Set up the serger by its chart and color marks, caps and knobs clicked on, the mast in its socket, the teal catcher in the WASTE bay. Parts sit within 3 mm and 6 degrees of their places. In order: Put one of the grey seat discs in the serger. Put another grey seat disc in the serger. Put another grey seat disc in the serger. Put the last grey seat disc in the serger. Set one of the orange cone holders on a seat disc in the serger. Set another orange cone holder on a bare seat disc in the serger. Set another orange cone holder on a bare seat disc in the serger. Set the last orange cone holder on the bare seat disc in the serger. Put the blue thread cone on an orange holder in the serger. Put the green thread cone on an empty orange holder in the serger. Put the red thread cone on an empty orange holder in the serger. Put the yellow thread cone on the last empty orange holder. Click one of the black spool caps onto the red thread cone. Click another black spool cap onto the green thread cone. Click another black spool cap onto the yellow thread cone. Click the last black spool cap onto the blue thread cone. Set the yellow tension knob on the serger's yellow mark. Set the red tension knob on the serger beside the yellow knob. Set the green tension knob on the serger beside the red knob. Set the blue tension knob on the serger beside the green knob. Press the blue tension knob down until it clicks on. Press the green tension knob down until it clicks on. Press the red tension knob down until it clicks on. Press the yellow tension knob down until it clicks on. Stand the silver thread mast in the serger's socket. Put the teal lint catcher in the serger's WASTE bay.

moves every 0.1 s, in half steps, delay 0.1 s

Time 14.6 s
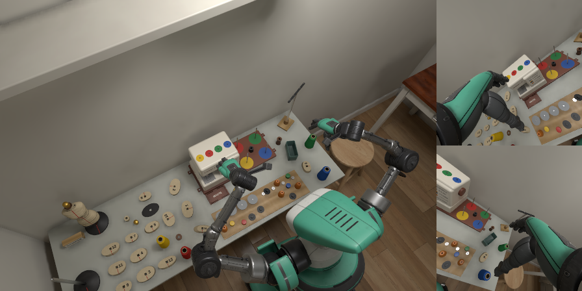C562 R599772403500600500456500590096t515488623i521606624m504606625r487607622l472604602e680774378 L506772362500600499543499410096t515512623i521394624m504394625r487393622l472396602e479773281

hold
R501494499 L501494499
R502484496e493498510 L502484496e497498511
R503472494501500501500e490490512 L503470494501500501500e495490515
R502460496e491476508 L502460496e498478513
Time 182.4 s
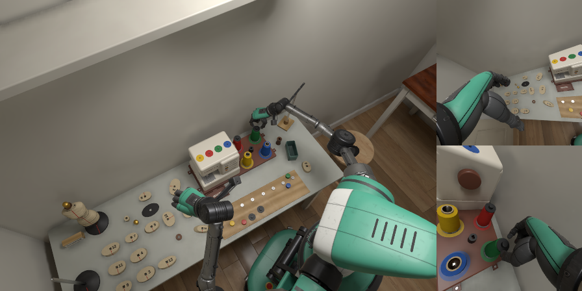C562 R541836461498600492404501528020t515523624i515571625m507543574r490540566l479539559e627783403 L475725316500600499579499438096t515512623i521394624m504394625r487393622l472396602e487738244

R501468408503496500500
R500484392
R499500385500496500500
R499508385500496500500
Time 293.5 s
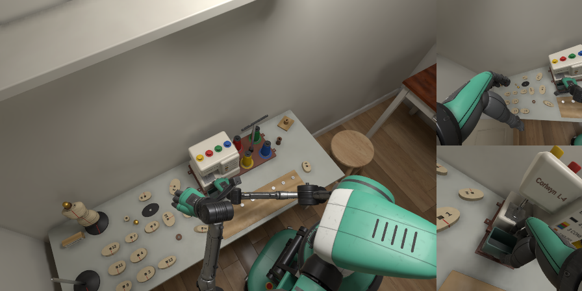C562 R485862376483599500456493589030t515516625i515575625m506545563r489543556l478542551e591819355 L475724316500600499579499438096t515512623i521394624m504394625r487393622l472396602e487737244

R501498501
R501496501
hold
hold
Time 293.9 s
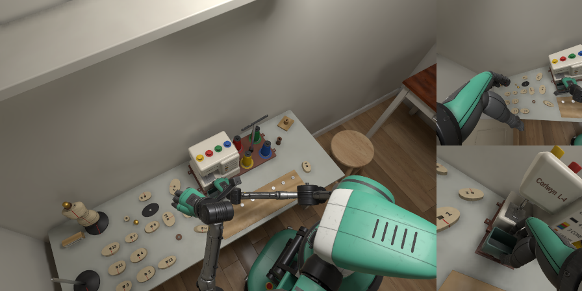C562 R485862376483599500456492589030t515515625i515575625m506545563r489543556l478542551e591819355 L475725316500600499579499438096t515512623i521394624m504394625r487393622l472396602e487737244

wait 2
R500498503t501510499i500493499
Rt500501500i500499500
Rt500499500i500501500
Rt500499500i500502500
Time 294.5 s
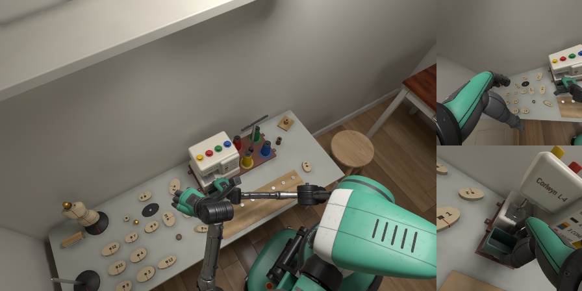C562 R485862376483599500456492589030t515515625i515575625m506545563r489543556l478542551e591819355 L475725316500600499579499438096t515512623i521394624m504394625r487393622l472396602e487737244

Rt500499500i500503500
Rt500498500i500504500
Ri500505500
Ri500506500
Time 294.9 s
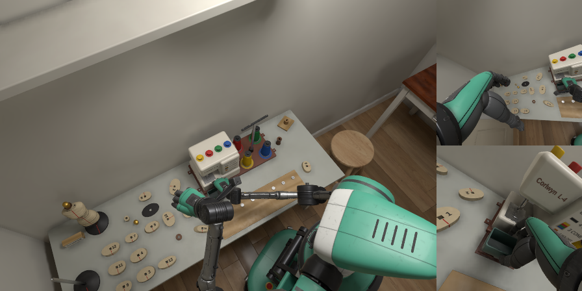C562 R485862376483599500456493589034t514512625i516576625m506545563r489543556l478542551e591819355 L475724316500600499579499438096t515512623i521394624m504394625r487393622l472396602e487737244

hold
Ri500507500
R500490503i500507500
R503474503i500508500
R507458499i500507499e502492523
R512450486e505492526
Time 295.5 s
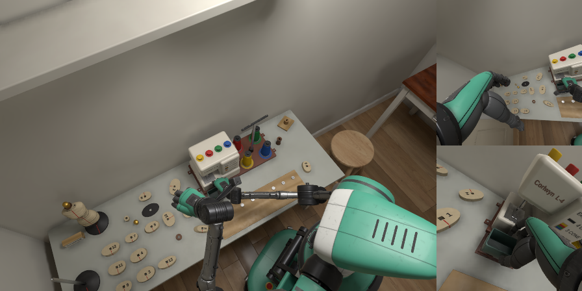C562 R486861376483599500456493589036t514511625i516578625m506545563r489543556l478542551e591819355 L475724316500600499579499438096t515512623i521394624m504394625r487393622l472396602e487737244

R519444468499500499500i500501500m500499502r500499501l500499501e507500510
R525438451t500501500i499497501m500499506r500499502e507502507
R529432440r500498506l501498505e504496513
R530434439m500500506r500499504l501499504e500498506
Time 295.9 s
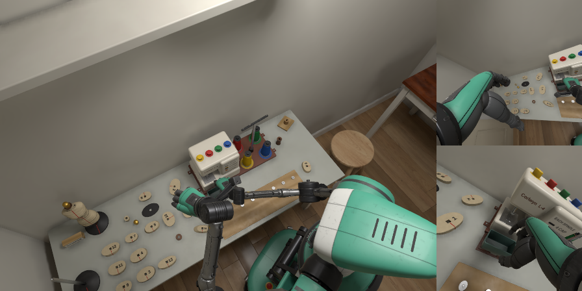C562 R489850372483599500456493589038t514511625i516584625m506544564r490542556l478541551e593818359 L475725317500600499579499438096t515512623i521394624m504394625r487393622l472396602e487738244

R527442444m500500506r500499506e496500496
R521458455r500499505l501499503
R514474471m500500503r500499503
R507490487r500500502l501499502
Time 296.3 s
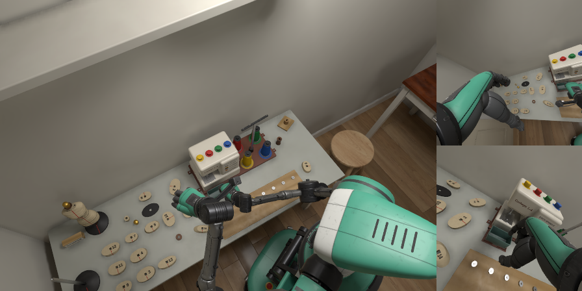C562 R495836359483599500456493589036t514512625i515581626m506544573r490540564l478539556e593818359 L475724316500600499579499438096t515512623i521394624m504394625r487393622l472396602e487737244

R502496496l500500502
hold
Rt501501500
hold
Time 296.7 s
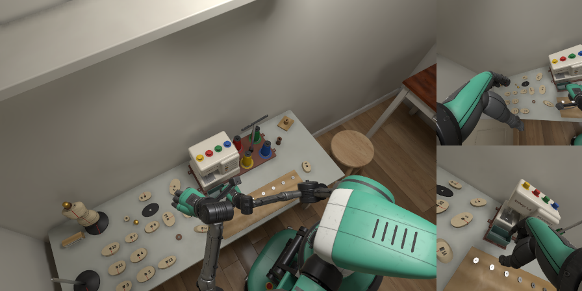C562 R496834357484599500456493589036t514512625i515581626m506544574r490540566l479539559e593818359 L475725316500600499579499438096t515512623i521394624m504394625r487393622l472396602e487737244

hold
hold
hold
hold
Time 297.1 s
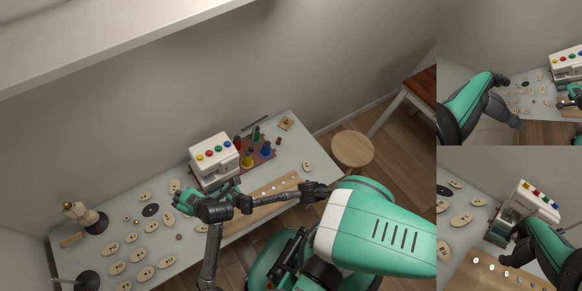C562 R496834357484599499455493589035t515513625i515581626m506544574r490540566l478539559e593818359 L475725316500600499579499438096t515512623i521394624m504394625r487393622l472396602e487737244

hold
hold
hold
hold
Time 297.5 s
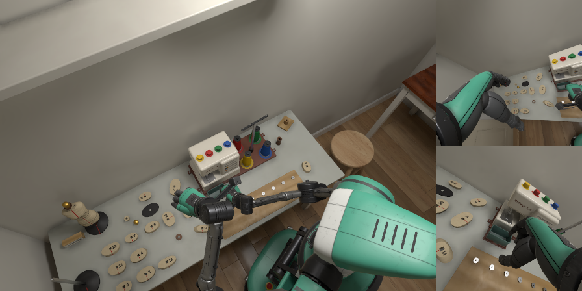C562 R496834357484599499455493589035t515513625i515581626m506544574r490540566l478539559e593818359 L475725316500600499579499438096t515512623i521394624m504394625r487393622l472396602e487737244

done
